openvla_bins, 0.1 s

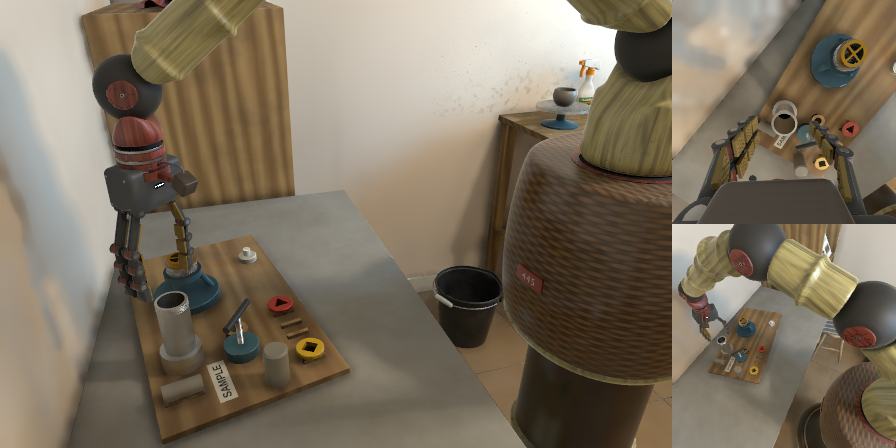R -265 74 747, -1 89 46, 49 -40 78, 82. Base. Camera 1441, -2 -89 -46

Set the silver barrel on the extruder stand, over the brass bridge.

128 130 128 129 131 128 158 128 128 128
